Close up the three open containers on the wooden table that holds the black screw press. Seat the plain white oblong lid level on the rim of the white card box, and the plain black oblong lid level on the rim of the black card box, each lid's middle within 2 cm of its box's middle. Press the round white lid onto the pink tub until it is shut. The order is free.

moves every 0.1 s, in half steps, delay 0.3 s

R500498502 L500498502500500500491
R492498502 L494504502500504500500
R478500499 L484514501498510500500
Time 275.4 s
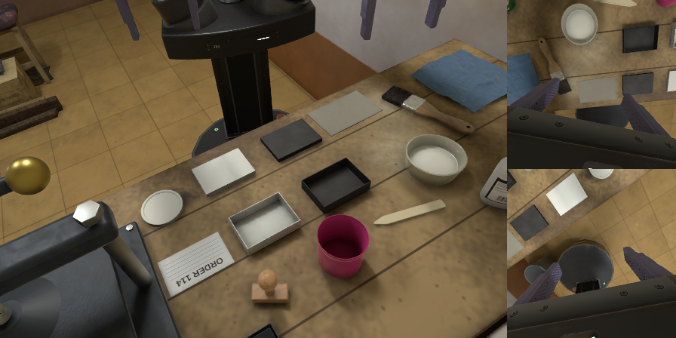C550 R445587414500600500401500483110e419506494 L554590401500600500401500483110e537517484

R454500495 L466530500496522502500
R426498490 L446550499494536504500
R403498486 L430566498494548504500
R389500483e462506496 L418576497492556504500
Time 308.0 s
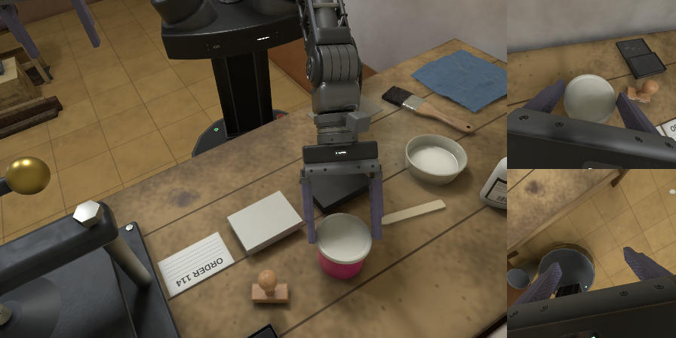C550 R396587405500600500401500483110e407508489 L521633320501571429400501499091e514557448

hold
L502496502
L502484502
L502468504500500502510
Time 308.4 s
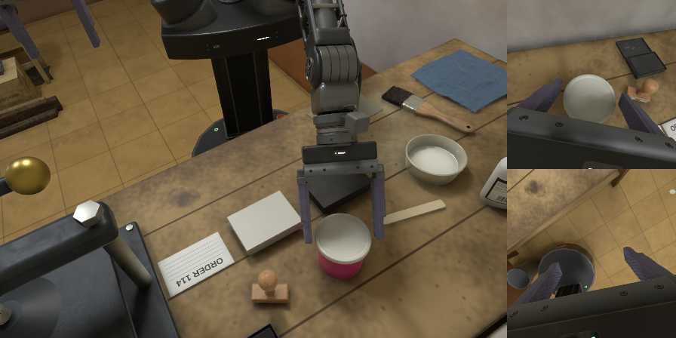C550 R396587405500600500401500483110e407508489 L521633320501571429400501499100e514557448

L501456518
L500450538500500500500
L500446566
L501448588
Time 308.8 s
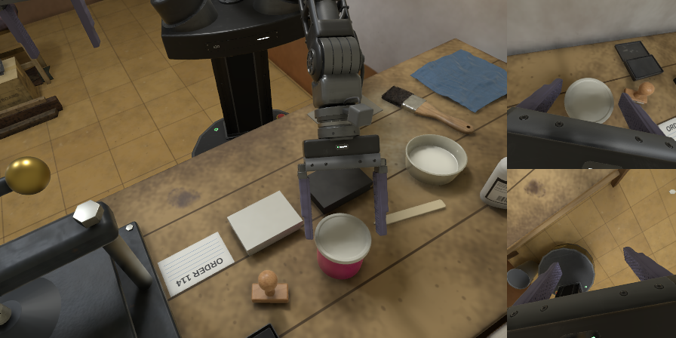C550 R396587405500600500401500483110e407508489 L521627321501571429400500499103e515552450

L502454592
L501462580
L501476552
L503488524
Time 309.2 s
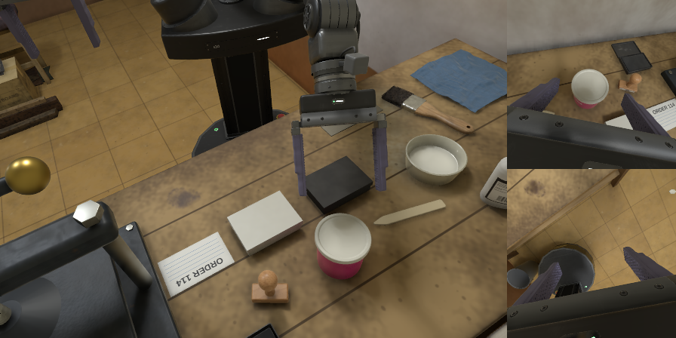C550 R396587406500600500401500483110e407508489 L521616338501570429400500499110e515532463

L502496508
hold
hold
hold
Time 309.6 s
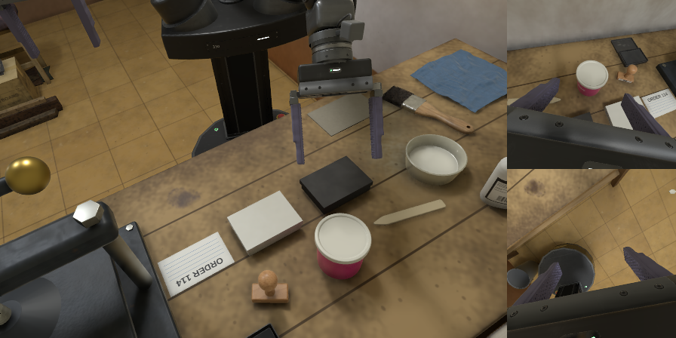C550 R396587405500600500401500483110e407508489 L521613345501571429400500499110e516526468

hold
hold
hold
hold
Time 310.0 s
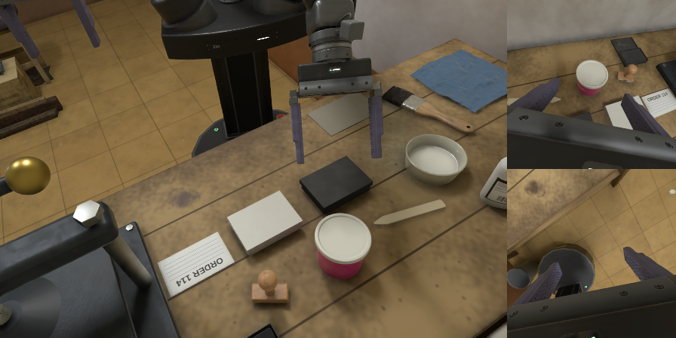C550 R396587405500600500401500483110e407508489 L520613345501571429400500499110e515526468

hold
hold
hold
hold
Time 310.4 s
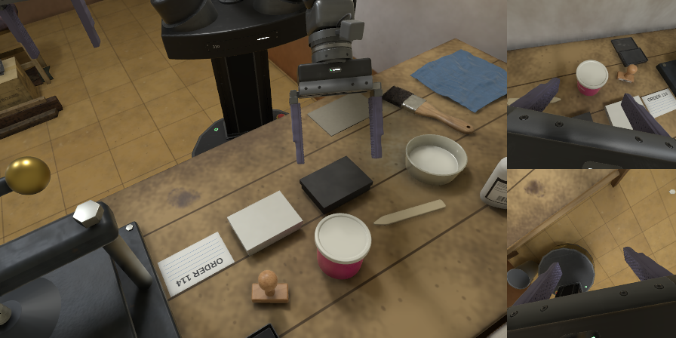C550 R396587405500600500401500483110e407508489 L520613345501571429400500499110e515526468

done
